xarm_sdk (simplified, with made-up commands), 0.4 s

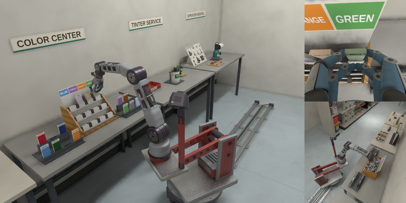R 605 -594 243, 22 -42 -88, -89 -45 -1, 43, tips 19 -28 146, 18 31 146, -18 5 140, -18 -5 140. Base. Camera 873 1214 903, -36 -84 -41, -91 42 -6
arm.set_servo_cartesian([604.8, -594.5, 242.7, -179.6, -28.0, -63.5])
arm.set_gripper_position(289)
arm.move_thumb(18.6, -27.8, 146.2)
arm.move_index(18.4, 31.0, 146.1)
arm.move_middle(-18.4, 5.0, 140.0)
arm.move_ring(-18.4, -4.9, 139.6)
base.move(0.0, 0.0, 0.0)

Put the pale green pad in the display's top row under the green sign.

arm.set_servo_cartesian([604.3, -594.3, 240.7, -179.6, -28.0, -63.5])
arm.set_gripper_position(298)
arm.move_thumb(18.1, -28.5, 146.2)
arm.move_index(18.4, 32.0, 146.9)
arm.move_middle(-18.4, 6.2, 140.2)
arm.move_ring(-18.4, -6.1, 139.8)
